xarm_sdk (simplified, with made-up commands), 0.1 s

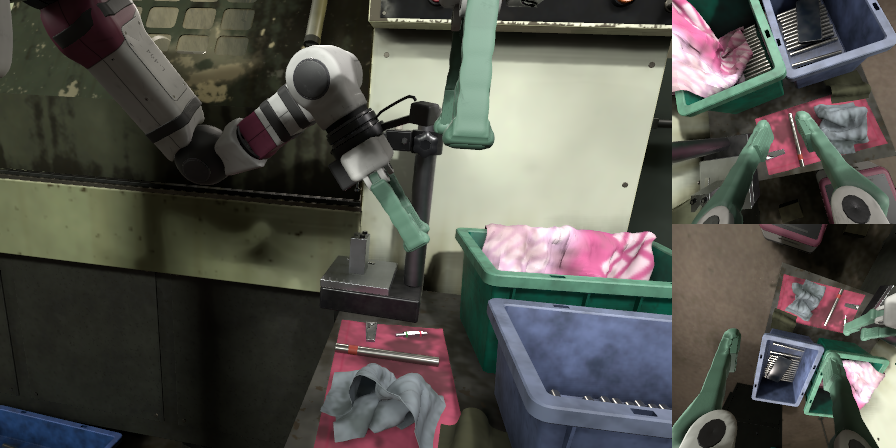R 533 52 311, 0 0 -100, 0 100 0, 100. L 513 225 176, 58 -2 -82, -4 -100 0, 30. Camera 494 -313 328, -13 95 -27, 99 15 5
right.set_servo_cartesian([533.4, 52.3, 311.5, 180.0, 0.0, 180.0])
right.set_gripper_position(850)
left.set_servo_cartesian([513.1, 225.1, 176.0, 180.0, -35.1, -2.1])
left.set_gripper_position(255)

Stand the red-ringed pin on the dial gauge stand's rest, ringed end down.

right.set_servo_cartesian([533.3, 51.5, 292.3, 180.0, 0.0, 180.0])
left.set_servo_cartesian([512.9, 224.2, 156.8, 179.9, -35.2, -2.2])
